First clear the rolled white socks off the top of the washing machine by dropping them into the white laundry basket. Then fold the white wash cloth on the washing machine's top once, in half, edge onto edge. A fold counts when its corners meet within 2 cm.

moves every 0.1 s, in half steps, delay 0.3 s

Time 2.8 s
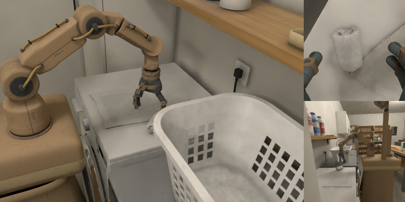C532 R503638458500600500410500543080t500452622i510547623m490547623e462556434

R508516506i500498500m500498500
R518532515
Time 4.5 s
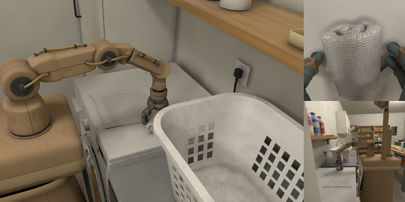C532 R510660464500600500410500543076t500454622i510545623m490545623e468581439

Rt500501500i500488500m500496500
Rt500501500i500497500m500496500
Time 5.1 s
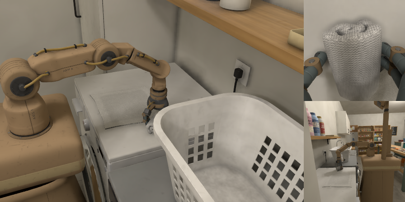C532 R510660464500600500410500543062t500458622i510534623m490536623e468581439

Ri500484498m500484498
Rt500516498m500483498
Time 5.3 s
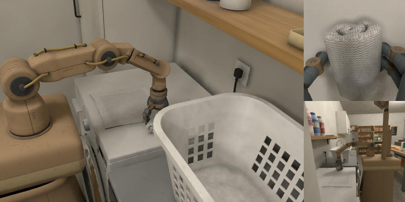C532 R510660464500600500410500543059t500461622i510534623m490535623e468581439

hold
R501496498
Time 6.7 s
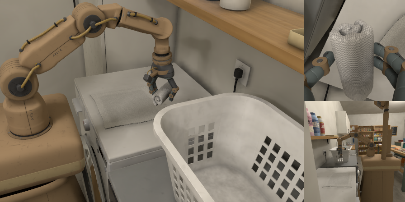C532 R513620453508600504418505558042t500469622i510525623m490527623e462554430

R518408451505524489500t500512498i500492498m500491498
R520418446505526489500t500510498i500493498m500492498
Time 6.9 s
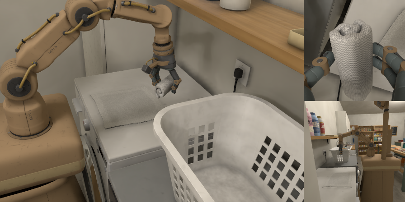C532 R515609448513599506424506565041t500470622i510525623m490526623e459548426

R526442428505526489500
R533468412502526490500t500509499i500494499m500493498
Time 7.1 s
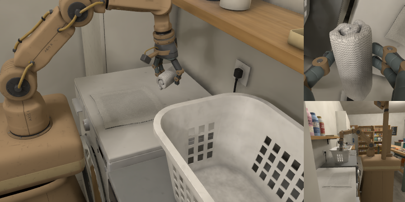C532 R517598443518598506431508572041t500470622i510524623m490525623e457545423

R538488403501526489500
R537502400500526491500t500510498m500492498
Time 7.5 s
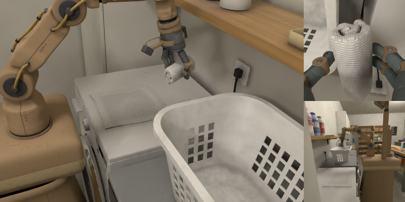C532 R523587423528596504450511586042t500469622i510525623m490526623e455542414

R534546415499524497500
R529552426501522498500
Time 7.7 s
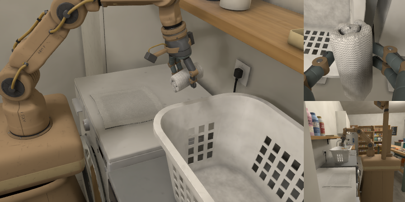C532 R526588415530595502457512589042t500469622i510525623m490526623e456542412

R522542446500516500500
R513530466498510499500
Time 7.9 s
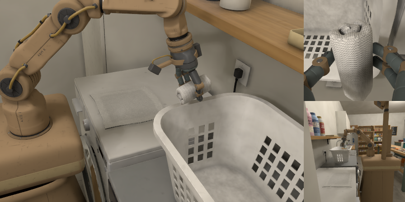C532 R530592405532595499466512593042t500469622i510525623m490526623e458544409

R507516484498506499500t500512498i500491498
hold
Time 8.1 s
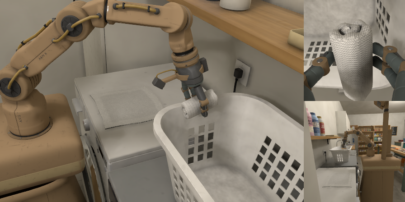C532 R533598396532595497474512596041t500469622i510525623m490526623e462548404

hold
hold
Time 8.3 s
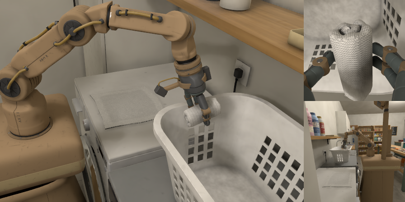C532 R533600394532595496476512596041t500469622i510525623m490526623e462549404

Rt500511498i500492498m500491498
Rt500508499i500494499m500493499
Rt500503500i500498500m500498500
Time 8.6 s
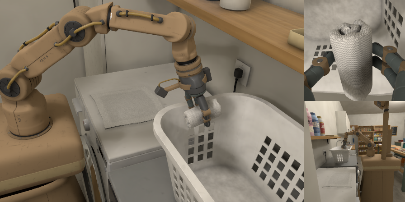C532 R533600394532595496477512596041t500469622i510525623m490526623e463549404

Rt500499500i500501500m500501500
Rt500499500i500501500m500501500
R501500498t500499500i500502500m500502500
Rt500499500i500502500m500502500
Rt500495500i500507500m500507500
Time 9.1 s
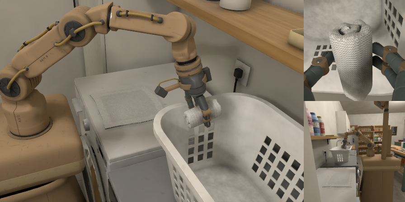C532 R533600394532595496477513596045t500467622i510526623m490527623e462549404

Rt500489499i500515499m500514499
Rt500489499m500512499
Rt500494500i500508500m500507500
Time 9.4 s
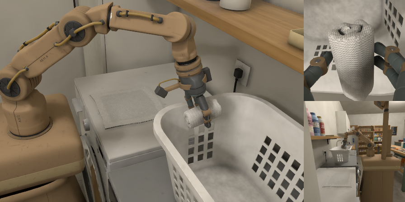C532 R533600394532595496477513596049t500466622i510528623m490530623e463549404

Rt500500501m500502500
hold
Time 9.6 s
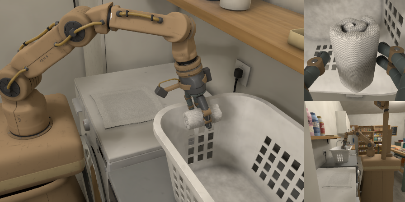C532 R533600394532595496477513596062t500460622i510536623m490537623e463549404

Rt500503500
hold
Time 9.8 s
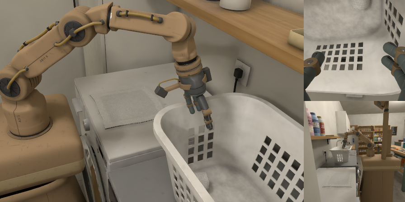C532 R533600394532595496477513596071t500456622i510541623m490541623e463549404

hold
R490494513500492504500t500503500i500497500m500496500
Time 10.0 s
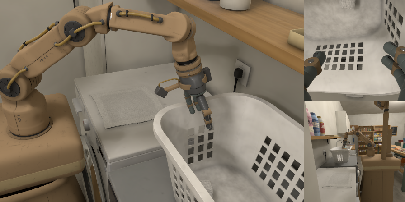C532 R533600394532595496477513596070t500457623i510541623m490541623e463549404

R476486529498486510500t500508500i500491500m500490500
R465480543498480514500t500510500i500489500m500488500
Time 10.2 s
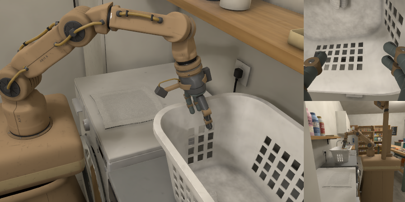C532 R533600394532595496477513596068t500459622i510541623m490541623e463549404

R456476553499474517500t500509500i500488500m500488500
R450478556498470519500t500507500i500488500m500488500
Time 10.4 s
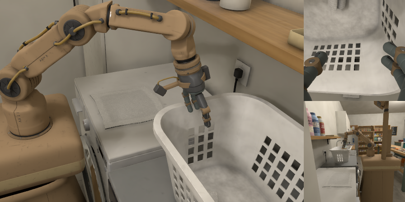C532 R531598397529596496471512595063t500461622i510539623m490538623e461548405

R446482561498468519500t500510500i500488500m500488500
R444490565498468519500t500511500i500495500m500495500
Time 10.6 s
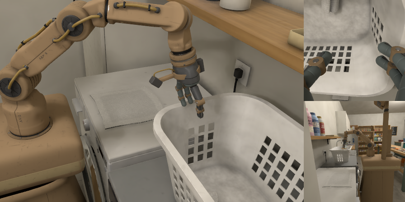C532 R527596402525597498464511593052t500466622i510533623m490532623e461547406

R443498567498468519500t500505500i500494500m500495500
R443500567499466517500t500505500
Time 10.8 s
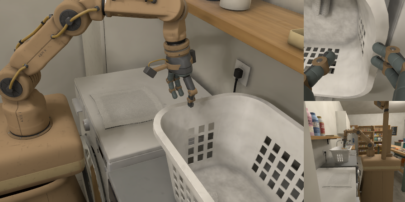C532 R522594408518598499453509588041t500470622i510527623m490526623e459545409

R443504567497466516500t500504499i500495499m500496499
R443516567499466513500t500502500i500498500m500499500
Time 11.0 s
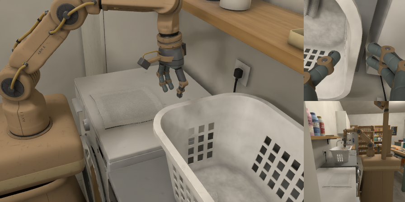C532 R515593416512599500442507581030t500477622i510522623m490521623e456542411

R444528565499466511500t500501500
R445542563499464506500
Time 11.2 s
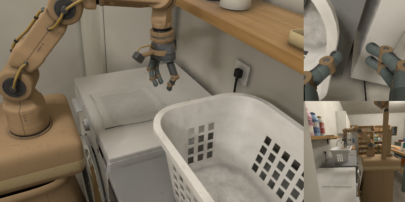C532 R509593423506600500431504573027t500479622i510520623m490520623e454540414

R447554559501464503500
R448558557502464501500
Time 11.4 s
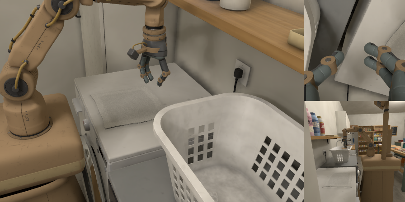C532 R503595431502600500422502563024t500480622i510518623m490519623e451539417

R449558558502464501500
R449558558501464503500
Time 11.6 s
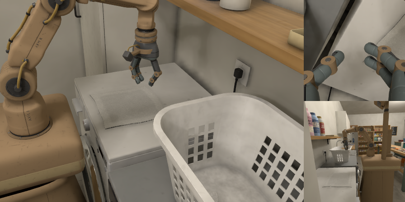C532 R497601438501600499414501552024t500480622i510519623m490519623e448537420

R449560558502464501500
R449560558502464501500
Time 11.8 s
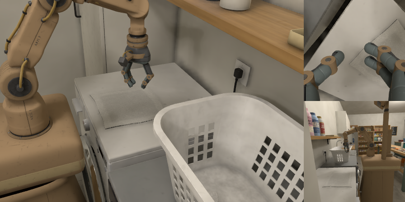C532 R489609447501600499407501536024t500480622i510519623m490519623e444536423

R449558558502464501500
R449558558502464501500
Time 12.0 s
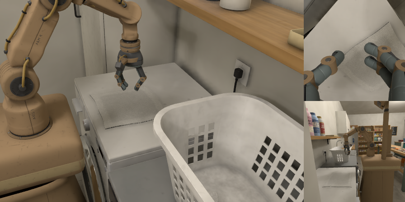C532 R485614452500600499403500526024t500480622i510519623m490519623e444536425

R449558558502464501500
R448560560502464501500
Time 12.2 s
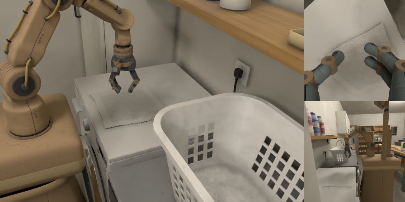C532 R479620459500600499401500512024t500480622i510519623m490519623e443537428

R448560560502464501500
R448560560503466503500
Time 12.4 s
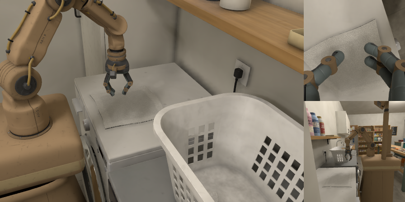C532 R473627465501600499400501498024t500480622i510519623m490519623e443539433

R448560562502470505500
R450560561501480507500
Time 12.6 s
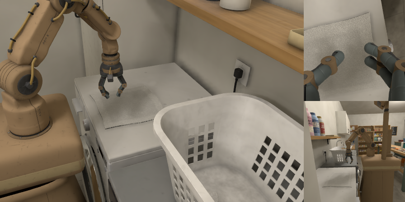C532 R466635474501600499402500481024t500480622i510519623m490519623e442544441

R455556554499488508500
R468542542499494508500
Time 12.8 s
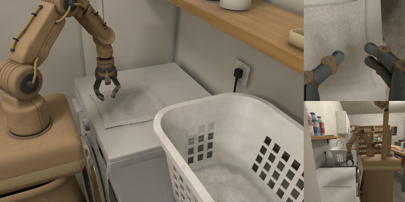C532 R462640479500600499404499472024t500480622i510519623m490519623e442546444

R479528528501500507500
R490514513
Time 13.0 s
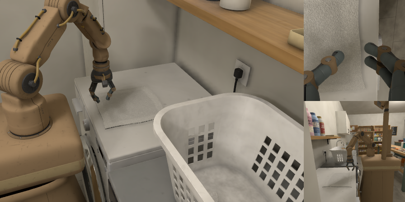C532 R455649487496600497406496465024t500480622i510519623m490519623e440555453

hold
R503500499
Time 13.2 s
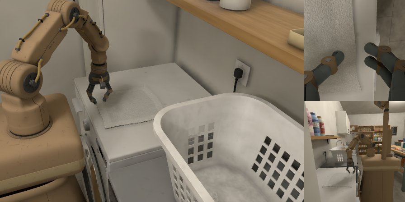C532 R452652491494600497407493465024t500480622i510519623m490519623e440559456

hold
hold
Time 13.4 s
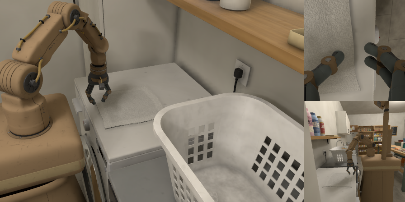C532 R452652491494600498407493465024t500480622i510519623m490519623e440559456

hold
R501516498
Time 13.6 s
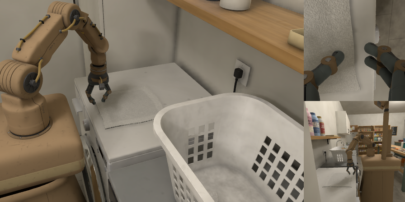C532 R452652491493600498407493465024t500480622i510519623m490519623e440559456

R501534498
R501538498
R501534498
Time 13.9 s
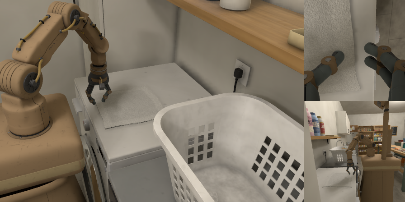C532 R452653491493600498407493465024t500480622i510519623m490519623e440559456

R501526498
R503518499
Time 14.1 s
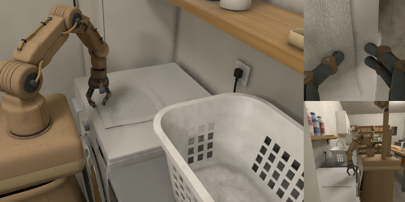C532 R452658491493600498407493465024t500480622i510519623m490519623e441563458

R503508499
hold
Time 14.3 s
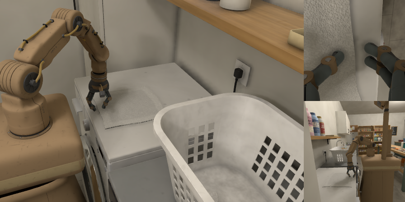C532 R452661491493600498407493465024t500480622i510519623m490519623e441565459

hold
R499504497
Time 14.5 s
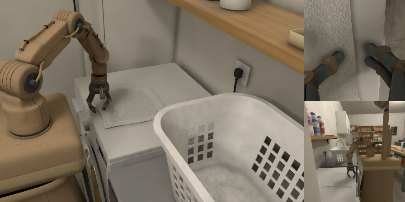C532 R452662491493600498407493465023t500481622i510519623m490519623e441566459

R495506496
R481504489501500498500t500499501
R466506482501500494500
